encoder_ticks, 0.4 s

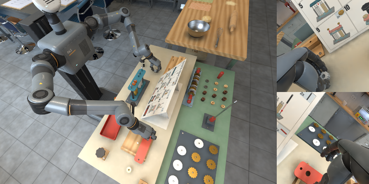R joints 84 63 -94 81 74 -43 48, 744 -279 130, -1 0 -100, 100 0 -1, 70, tips 17 4 123, 27 90 125, 6 90 125, -13 40 67. L joints 52 78 -78 113 35 -50 79, 592 281 20, 0 0 -100, -99 -12 0, 17, tips 17 -31 123, 25 -65 125, 6 -64 124, -13 -41 61. Torso joints 608. Base. Camera 816 -445 857, -27 46 -85, 90 43 -5
3008,2763,975,2967,2895,1562,2592,70,17,4,123,27,90,125,6,90,125,-13,40,67,2635,2936,1163,3333,2445,1485,2949,17,17,-31,123,25,-65,125,6,-64,124,-13,-41,61,608,0,0,2048

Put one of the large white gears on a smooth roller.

3011,2765,976,2968,2899,1558,2588,70,17,4,124,28,90,125,6,90,125,-13,40,67,2705,2960,1165,3391,2513,1436,2926,3,18,-40,121,25,-62,124,6,-60,123,-13,-42,57,604,0,0,2048
